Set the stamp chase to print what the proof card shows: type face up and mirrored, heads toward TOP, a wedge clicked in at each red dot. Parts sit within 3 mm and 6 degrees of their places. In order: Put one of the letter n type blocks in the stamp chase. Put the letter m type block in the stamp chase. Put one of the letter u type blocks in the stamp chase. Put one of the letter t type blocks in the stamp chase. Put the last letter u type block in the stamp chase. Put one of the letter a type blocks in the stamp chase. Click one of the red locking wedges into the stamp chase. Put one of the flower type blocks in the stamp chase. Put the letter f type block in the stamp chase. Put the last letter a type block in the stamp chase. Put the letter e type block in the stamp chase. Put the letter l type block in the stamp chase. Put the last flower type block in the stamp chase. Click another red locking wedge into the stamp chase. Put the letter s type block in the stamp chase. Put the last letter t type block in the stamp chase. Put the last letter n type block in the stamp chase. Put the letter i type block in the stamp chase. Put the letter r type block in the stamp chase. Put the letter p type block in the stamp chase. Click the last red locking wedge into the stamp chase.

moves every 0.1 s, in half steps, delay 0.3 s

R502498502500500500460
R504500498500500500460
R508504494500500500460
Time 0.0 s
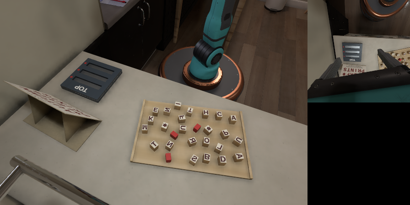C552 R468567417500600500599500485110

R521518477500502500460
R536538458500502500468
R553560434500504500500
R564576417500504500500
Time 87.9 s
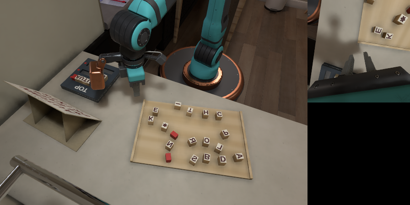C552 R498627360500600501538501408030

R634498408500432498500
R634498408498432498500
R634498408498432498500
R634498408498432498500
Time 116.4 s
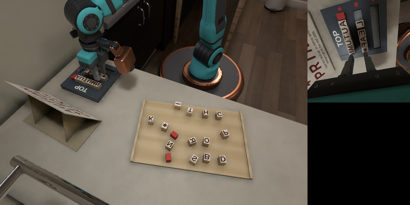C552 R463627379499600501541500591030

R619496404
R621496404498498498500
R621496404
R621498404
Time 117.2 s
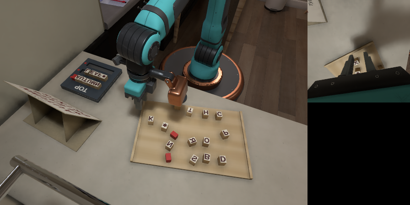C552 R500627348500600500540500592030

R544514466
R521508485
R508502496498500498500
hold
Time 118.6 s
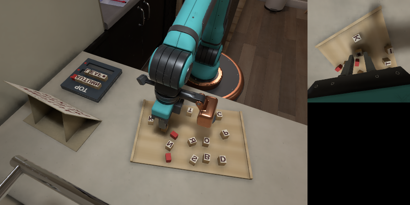C552 R514632336500600500539500592030

R502512502
R502506502500500500470
hold
hold
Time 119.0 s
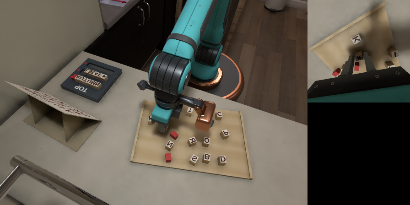C552 R514637337500600500539500592030

hold
R502496500
R502490500
R502482502
R502470502
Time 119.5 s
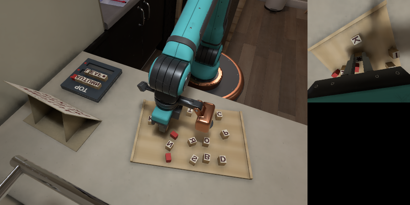C552 R514637337500600500539500592021

R500458502
R494452506
R485452513
R462460532
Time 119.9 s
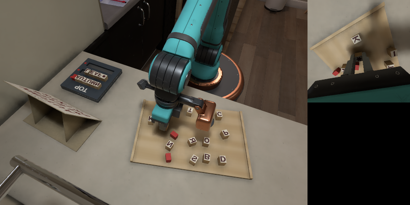C552 R514634337500600500539500592021

R435470553
R408482576
R392490589
R381496596500502502500
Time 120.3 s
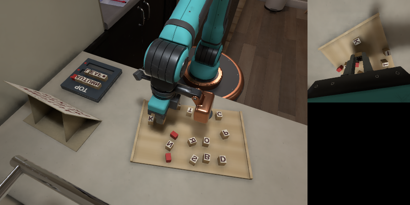C552 R508627341500600500539500592021

R379498598
R377498600
R379498600502502502500
R377498600
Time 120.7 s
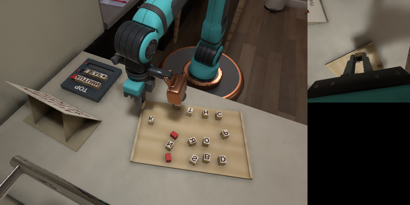C552 R489626356501600499540500592021

R377498600
R377498600
R377498600502502502500
R377498600
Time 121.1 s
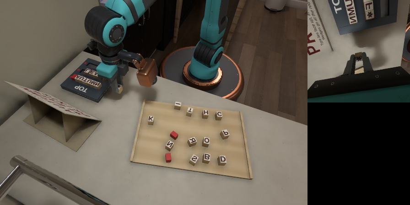C552 R468626373501600500540500592021

R379498598
R390504591500502502500
R404508580
R431510557
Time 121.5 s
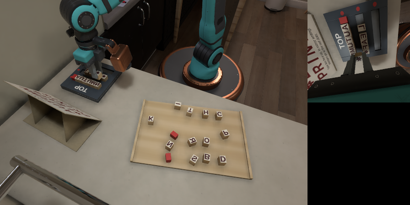C552 R448626390500600500541500591021

R458510536
R481506517
R494502508
hold
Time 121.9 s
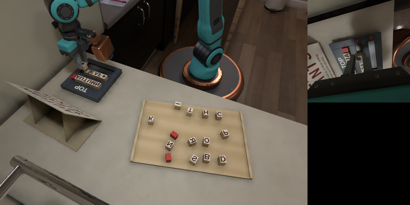C552 R434628401500600500542500591021

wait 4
R500502502
R500510502
R500518502
R502524502
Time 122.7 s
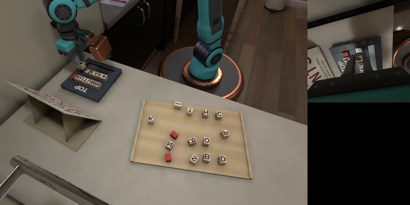C552 R433629401500600500542500591021

R502524502
R504522500
R504516500
R508512498
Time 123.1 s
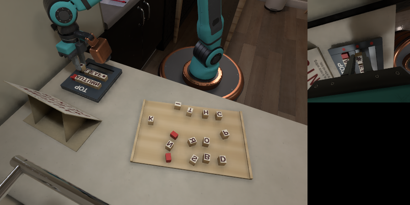C552 R433632401500600500542500591021

R510508496
R514504497
R512500497
R512498497
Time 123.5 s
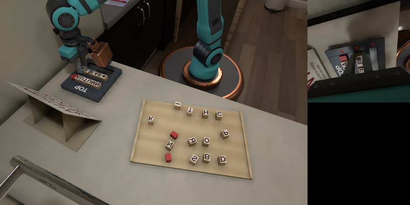C552 R433635401500600500542500591021

hold
hold
hold
hold
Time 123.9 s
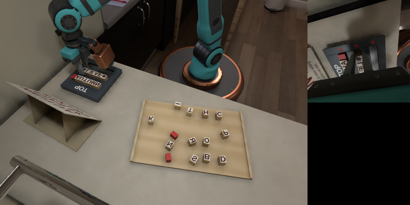C552 R435636400500600500542500591021

R502498500500500500514
R502498500500500500509
hold
R502496502
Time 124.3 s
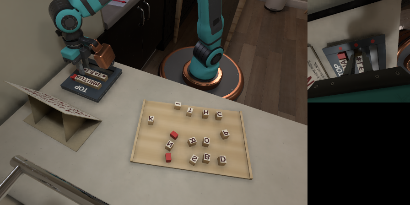C552 R435636400500600500542500591035

R502492502
R502484502
R504472500
R506460498500498500500
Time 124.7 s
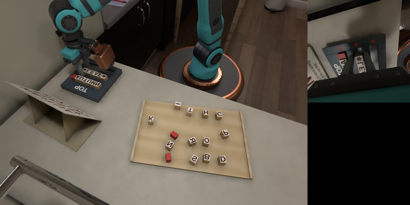C552 R435636400500600500542500591030

R519454487500492500500
R539456470500484500500
R567466447500474500500
R592480426500464500500
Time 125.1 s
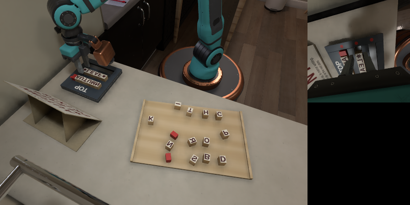C552 R437630399500600500540500592030

R608490413500456500500
R617496405500450500500
R621498404500450500500
R621498404498450500500
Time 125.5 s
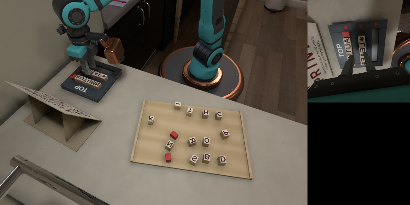C552 R449627388500600500523500597030

R623496404498450498500
R623498404498448498500
R623498402500448498500
R621498402500450498500
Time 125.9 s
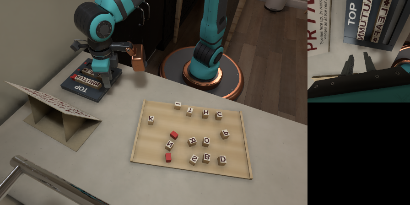C552 R469627372499600500493500600030

R621498402500450498500
R621498402498450498500
R623498402498450500500
R623498402498450500500
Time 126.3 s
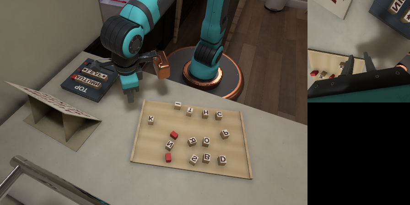C552 R489627355500600501464499593030

R617502405498452500500
R604508415500456498500
R583512432500464498500
R556516455500476498500
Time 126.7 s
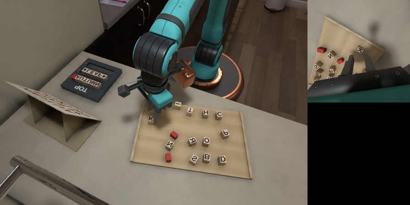C552 R510627338499600500439499579030

R531512475
hold
R504500498498498500500
hold
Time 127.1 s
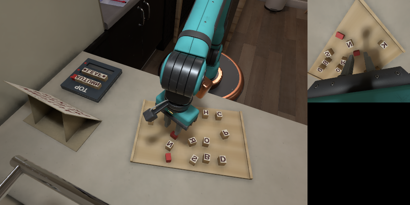C552 R521629329500600501427499568030

hold
hold
hold
hold
R502506502
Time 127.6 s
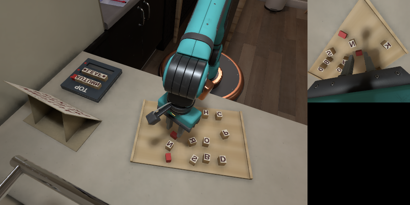C552 R521630328500600500426500567030

R502518500
R502528500
R502534500
R500530502
R500522502
R500512502
